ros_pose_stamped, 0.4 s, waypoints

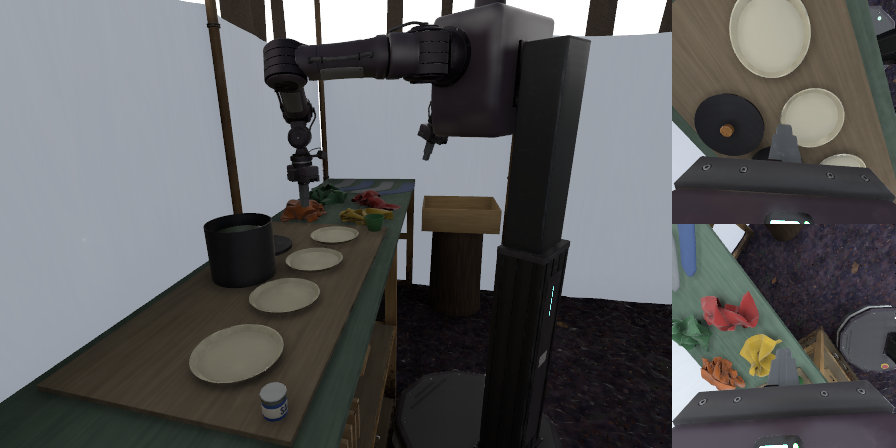R 438 -297 1065, 31 0 -95, -95 -1 -31, 0. L 486 276 981, -1 0 -100, -100 -1 1, 0. Base. Camera -447 923 1266, 73 -61 -30, -65 -76 -4
right_pose: {position: {x: 0.4379, y: -0.2971, z: 1.0651}, orientation: {x: -0.701, y: 0.696, z: -0.109, w: 0.111}}
right_gripper: {position: 0.0000}
left_pose: {position: {x: 0.4857, y: 0.2756, z: 0.9815}, orientation: {x: 0.710, y: -0.704, z: -0.003, w: 0.002}}
left_gripper: {position: 0.0000}
base: {forward: 0.0000, left: 0.0000, turn_left: 0.000}

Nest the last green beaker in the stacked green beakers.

right_pose: {position: {x: 0.4381, y: -0.2976, z: 1.0650}, orientation: {x: -0.701, y: 0.696, z: -0.110, w: 0.111}}
left_pose: {position: {x: 0.4844, y: 0.1261, z: 0.9539}, orientation: {x: 0.605, y: -0.796, z: -0.002, w: 0.001}}
base: {forward: 0.0000, left: 0.0001, turn_left: 0.000}
